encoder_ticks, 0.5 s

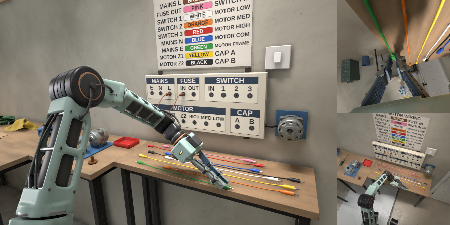R joints -23 30 -23 96 -42 68 115, 528 -164 22, -3 -77 -64, 100 -4 0, 11. Torso joints 89. Base. Camera -86 -352 412, 83 50 -23, 50 -86 -6
1787,2385,1787,3135,1565,2826,3360,11,89,0,0,2048

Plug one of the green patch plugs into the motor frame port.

1780,2359,1789,3131,1562,2838,3334,6,89,0,0,2048
